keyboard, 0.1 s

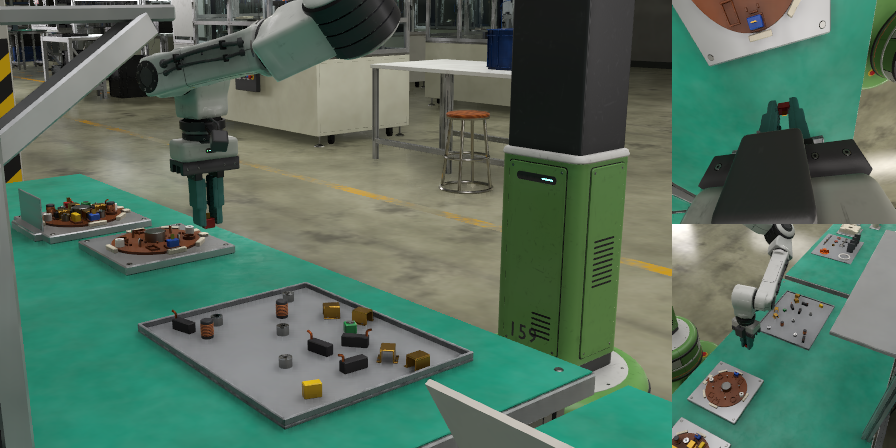R -204 319 1294, 0 100 1, 83 -1 56, 17. Base. Camera 411, 0 25 97, 100 1 0

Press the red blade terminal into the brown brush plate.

> a15 w18 x17
